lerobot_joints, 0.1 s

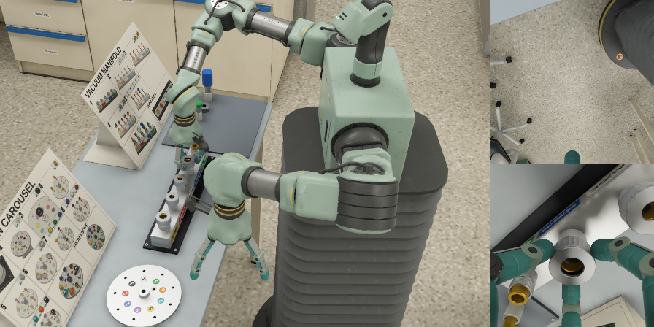R joints 98 34 -121 107 -113 74 -136, 465 -175 945, 0 0 -100, 99 14 0, 38, tips 0 -27 147, 23 14 147, -24 12 147. L joints -10 126 10 130 -85 79 -72, 326 360 1162, 0 0 -100, 0 -100 0, 142, tips 0 82 147, 71 -41 147, -71 -41 147. Torso joints 459. Base. Camera 298 1178 2190, 0 -73 -68, -100 -1 1
{"right_j1.pos": 97.9, "right_j2.pos": 34.0, "right_j3.pos": -121.3, "right_j4.pos": 107.4, "right_j5.pos": -112.5, "right_j6.pos": 73.7, "right_j7.pos": -136.5, "right_grip.pos": 27, "right_thumb_x.pos": 0.0, "right_thumb_y.pos": -26.9, "right_thumb_z.pos": 146.9, "right_index_x.pos": 23.5, "right_index_y.pos": 13.7, "right_index_z.pos": 146.7, "right_middle_x.pos": -23.6, "right_middle_y.pos": 12.4, "right_middle_z.pos": 147.3, "left_j1.pos": -9.6, "left_j2.pos": 125.9, "left_j3.pos": 10.3, "left_j4.pos": 130.0, "left_j5.pos": -84.8, "left_j6.pos": 79.1, "left_j7.pos": -71.6, "left_grip.pos": 100, "left_thumb_x.pos": 0.0, "left_thumb_y.pos": 82.0, "left_thumb_z.pos": 146.6, "left_index_x.pos": 71.1, "left_index_y.pos": -41.1, "left_index_z.pos": 146.5, "left_middle_x.pos": -71.1, "left_middle_y.pos": -41.0, "left_middle_z.pos": 146.5, "t1.pos": 459.4, "forward.pos": 0.0, "left.pos": 0.0, "turn_left.pos": 0.0}

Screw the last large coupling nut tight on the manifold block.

{"right_j1.pos": 96.2, "right_j2.pos": 34.8, "right_j3.pos": -118.7, "right_j4.pos": 107.2, "right_j5.pos": -114.2, "right_j6.pos": 76.2, "right_j7.pos": -116.7, "right_grip.pos": 15, "right_thumb_x.pos": 0.0, "right_thumb_y.pos": -14.8, "right_thumb_z.pos": 141.9, "right_index_x.pos": 9.5, "right_index_y.pos": 5.7, "right_index_z.pos": 139.7, "right_middle_x.pos": -6.6, "right_middle_y.pos": 4.4, "right_middle_z.pos": 139.3, "left_j1.pos": -9.6, "left_j2.pos": 125.8, "left_j3.pos": 10.3, "left_j4.pos": 130.0, "left_j5.pos": -84.8, "left_j6.pos": 79.1, "left_j7.pos": -71.6, "left_grip.pos": 100, "left_thumb_x.pos": 0.0, "left_thumb_y.pos": 82.0, "left_thumb_z.pos": 146.6, "left_index_x.pos": 71.1, "left_index_y.pos": -41.1, "left_index_z.pos": 146.5, "left_middle_x.pos": -71.1, "left_middle_y.pos": -41.0, "left_middle_z.pos": 146.5, "t1.pos": 459.4, "forward.pos": 0.1, "left.pos": 0.1, "turn_left.pos": 0.0}
